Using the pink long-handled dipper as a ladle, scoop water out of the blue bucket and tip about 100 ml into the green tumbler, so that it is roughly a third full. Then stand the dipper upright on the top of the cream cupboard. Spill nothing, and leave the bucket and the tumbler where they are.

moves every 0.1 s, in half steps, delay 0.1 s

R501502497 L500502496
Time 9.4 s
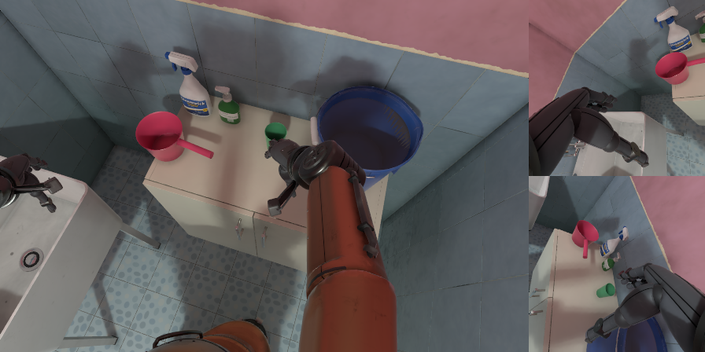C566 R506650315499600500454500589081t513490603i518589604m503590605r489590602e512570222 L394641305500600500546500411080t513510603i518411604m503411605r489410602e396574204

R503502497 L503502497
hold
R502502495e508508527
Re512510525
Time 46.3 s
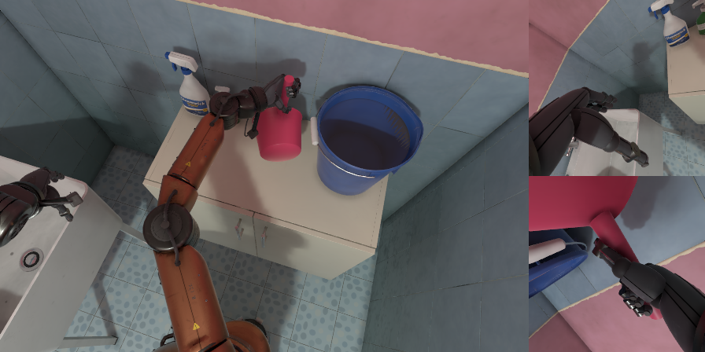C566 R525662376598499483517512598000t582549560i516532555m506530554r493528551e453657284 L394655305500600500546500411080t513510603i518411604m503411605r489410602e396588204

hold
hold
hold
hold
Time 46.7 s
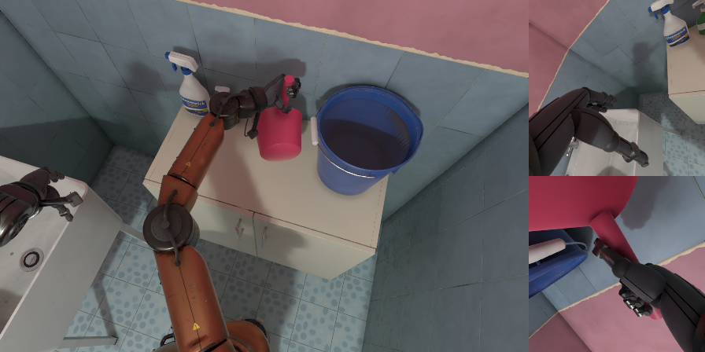C566 R525662376598499483517512598000t582549560i516532555m506530554r493528551e453657284 L394655305500600500546500411080t513510603i518411604m503411605r489410602e396588204

hold
hold
hold
hold
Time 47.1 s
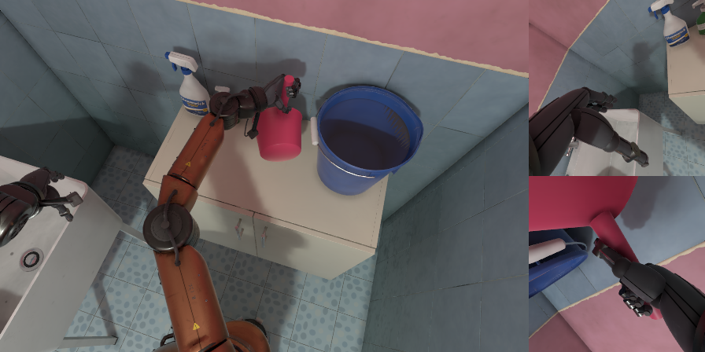C566 R525662376598499483517512598000t582549560i516532555m506530554r493528551e453657284 L394655305500600500546500411080t513510603i518411604m503411605r489410602e396588204

hold
hold
hold
hold
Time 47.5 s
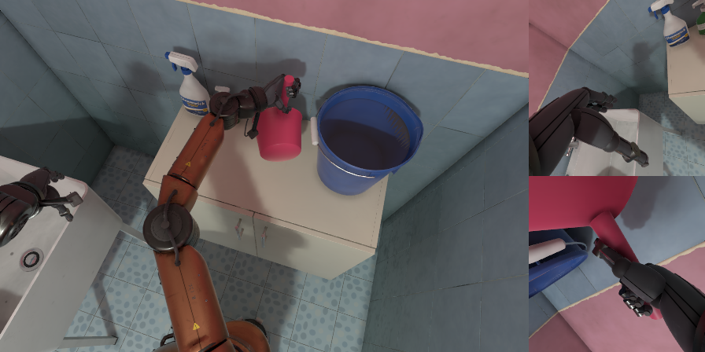C566 R525662376598499483517512598000t582549560i516532555m506530554r493528551e453657284 L394655305500600500546500411080t513510603i518411604m503411605r489410602e396588204

hold
hold
hold
hold
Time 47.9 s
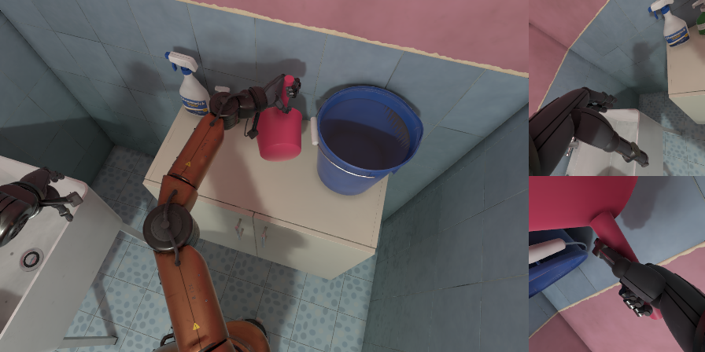C566 R525662376598499483517512598000t582549560i516532555m506530554r493528551e453657284 L394655305500600500546500411080t513510603i518411604m503411605r489410602e396588204

hold
R496500484503498501500
R489502476510498503500
R476504464519496504500
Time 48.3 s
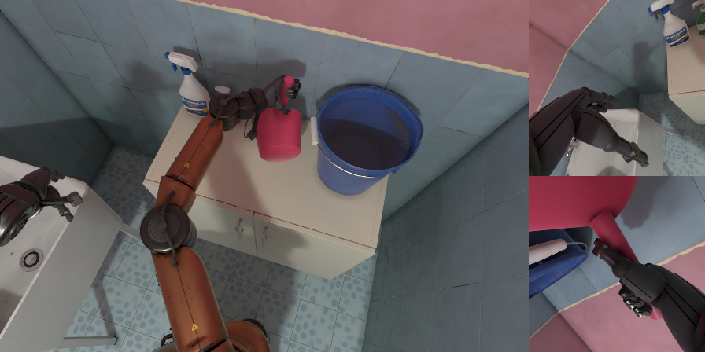C566 R524662375599500483517510598000t582549560i516532555m506530554r493528551e452657283 L394655305500600500546500411080t513510603i518411604m503411605r489410602e396588204

R467506453525494503500
R460510440530492506500
R458512430535492508500
R457516429538494509500
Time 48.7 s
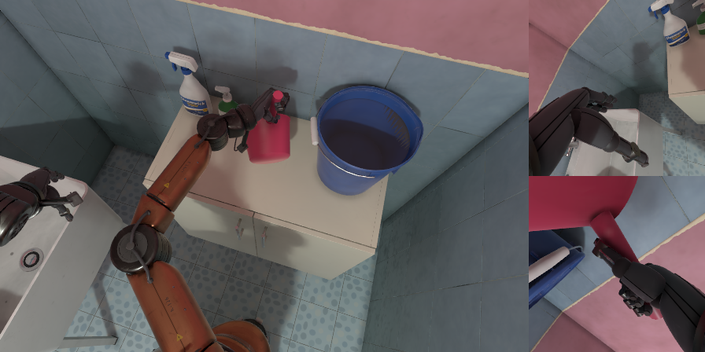C566 R516664365599506489512491599000t582549560i516532555m506530554r493528551e438662275 L394655305500600500546500411080t513510603i518411604m503411605r489410602e396588204

R458520430538494509500
R460524434538492509500
R460530436538492509500
R464534439536494510500e479568446
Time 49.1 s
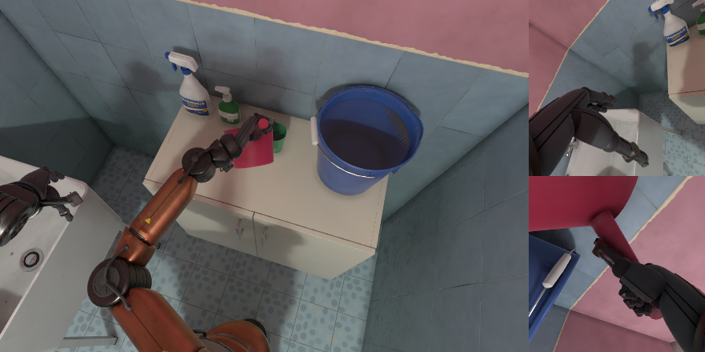C566 R507669352599514498507464593000t582549560i516532555m506530554r493528551e425674260 L394655305500600500546500411080t513510603i518411604m503411605r489410602e396588204

R465538443536494510500e477540447
R466546445537494512500e475510452
R465552449537492513500e474494454
R466558455537492513500e480492465
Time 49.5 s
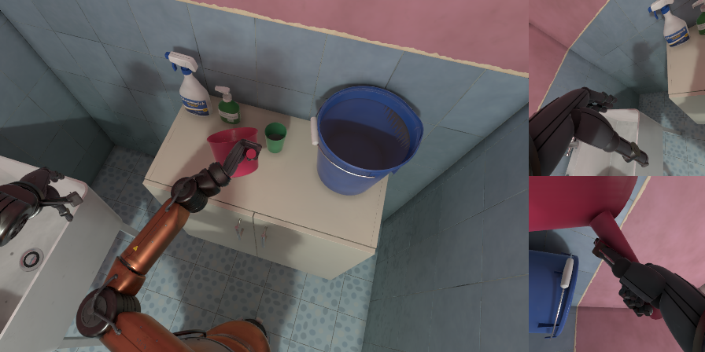C566 R499678340598521508506441581000t582549560i516532555m506530554r493528551e418683246 L394655305500600500546500411080t513510603i518411604m503411605r489410602e396588204

R468562461537492513500e489498476
R467570465537492513500e494500485
R467576470538492515500e498498494
R467584476536492516500e504500509
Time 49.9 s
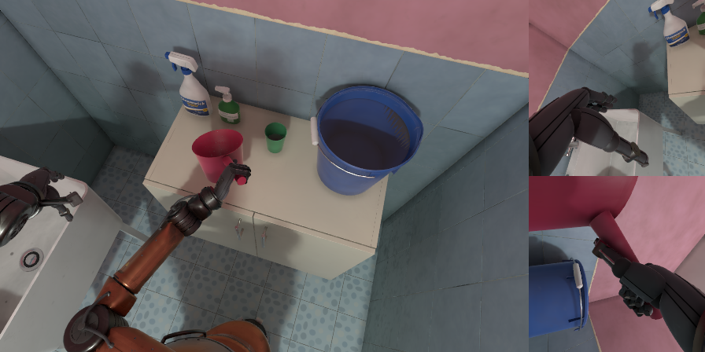C566 R491692333595525520507422562000t582549560i516532555m506530554r493528551e414684237 L394655305500600500546500411080t513510603i518411604m503411605r489410602e396588204

R469590480537492518500e508504521
R471594486534492517500e516510535
R471594492532494516500e524516544
R476584494527496513500e528518549
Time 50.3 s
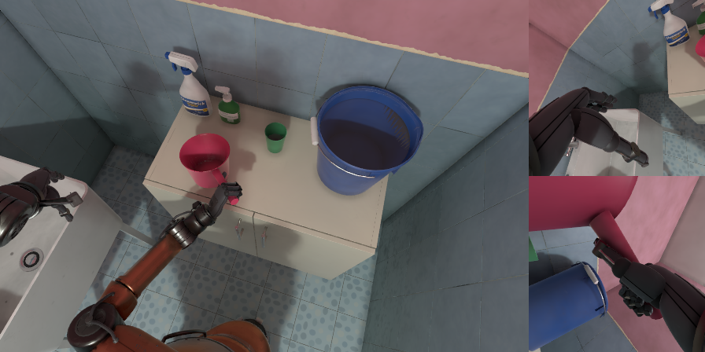C566 R485709331591528532512411543000t582549560i516532555m506530554r493528551e414685237 L394655305500600500546500411080t513510603i518411604m503411605r489410602e396589204

R483572496520496512500e528516549
R491550499512498508500e525516542
R497532499506498504500e522514534
R500520496e518508530
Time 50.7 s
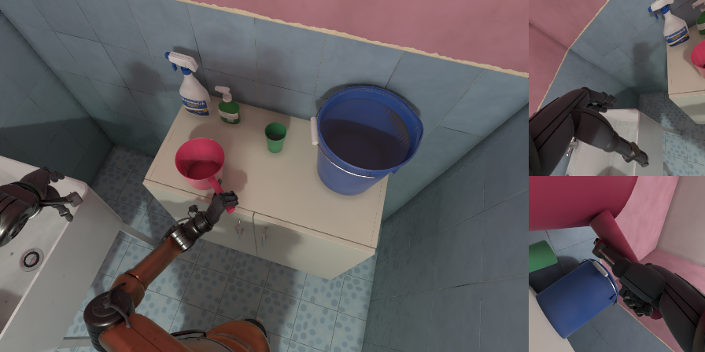C566 R480725331588529539518406529000t582549560i516532555m506530554r493528551e418688243 L394655305500600500546500411080t513510603i518411604m503411605r489410602e396589204

R503512497e516506524
R501506497e512504521
hold
hold
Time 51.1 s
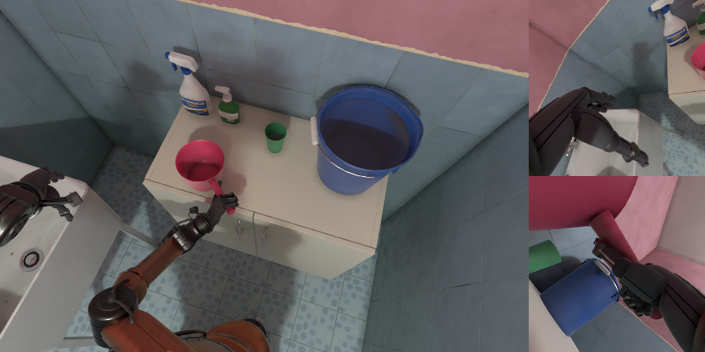C566 R480727331587529539518406529000t582549560i516532555m506530554r493528551e419688245 L394655305500600500546500411080t513510603i518411604m503411605r489410602e396588204

hold
hold
hold
hold
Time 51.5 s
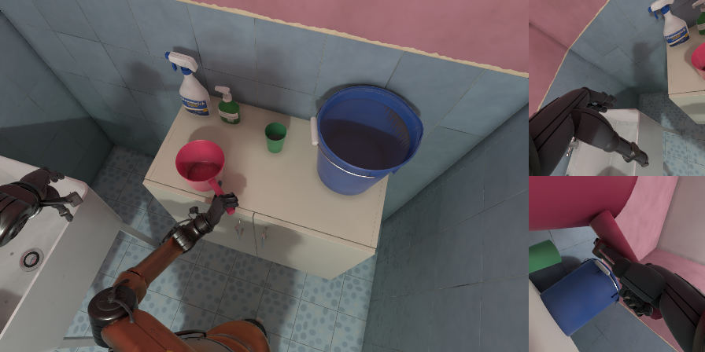C566 R480727331587529539518406530000t582549560i516532555m506530554r493528551e419688246 L394655305500600500546500411080t513510603i518411604m503411605r489410602e396589204

hold
hold
hold
hold
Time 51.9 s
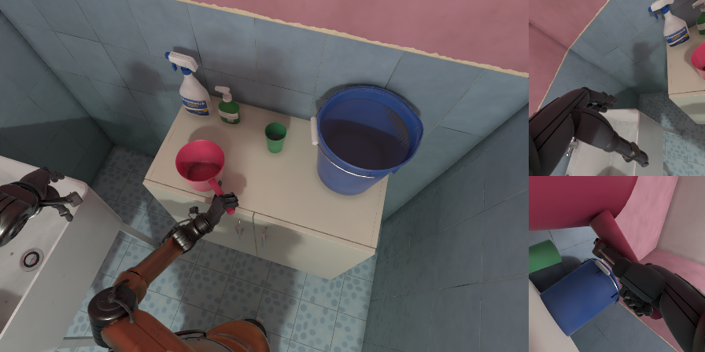C566 R480727331587529539518406530000t582549560i516532555m506530554r493528551e419688246 L394655305500600500546500411080t513510603i518411604m503411605r489410602e396589204

hold
hold
hold
hold
